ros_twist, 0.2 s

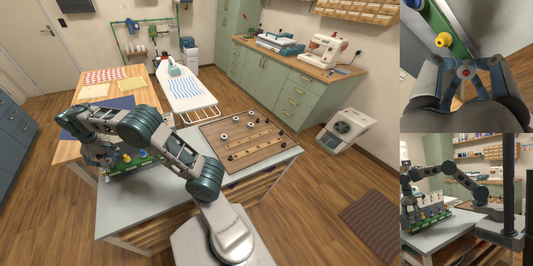R 538 380 116, 0 0 -100, -19 98 0, 35, tips 0 -27 157, 26 0 157, 0 27 157, -28 0 157. Base. Head -23 46. Camera 14 132 704, 64 -27 -72, -39 -92 0

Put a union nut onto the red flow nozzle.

twist: {linear: {x: -0.001, y: 0.001, z: -0.044}, angular: {x: 0.00, y: 0.00, z: 0.00}}
gripper: {position: 0.020}
thumb: {thumb_x: 0.000, thumb_y: 0.000, thumb_z: 0.000}
index: {index_x: 0.000, index_y: 0.000, index_z: 0.000}
middle: {middle_x: 0.000, middle_y: 0.000, middle_z: 0.000}
ring: {ring_x: 0.000, ring_y: 0.000, ring_z: 0.000}
cmd_vel: {linear: {x: 0.000, y: 0.000}, angular: {z: 0.00}}
head: {pan: 0.00, tilt: 0.00}
